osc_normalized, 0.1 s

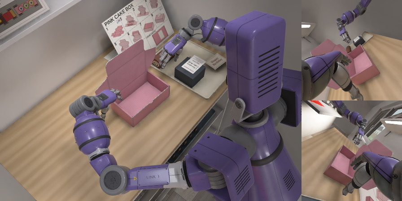R 572 -182 167, 16 17 -97, 11 98 19, 71, tips 15 3 127, 23 92 128, 6 86 128, -11 48 104. L 572 189 166, 16 -17 -97, -11 98 -19, 96, tips 15 12 123, 21 -106 124, 4 -106 125, -12 -107 121. Base. Camera -63 572 1178, 43 -42 -80, -72 -70 -2

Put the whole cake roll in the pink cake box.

[0.000, 0.000, 0.000, 0.000, 0.000, 0.000, -1.00, 0.000, 0.000, 0.000, 0.000, 0.000, 0.000, 0.000, 0.020, -0.004, 0.004, 0.034, -0.004, 0.000, 0.000, 0.000, 0.000, 0.000, 0.000, -1.00, 0.000, 0.000, 0.000, 0.000, 0.000, 0.000, 0.000, 0.000, 0.000, 0.000, 0.000, 0.000, 0.000, 0.000, 0.000]
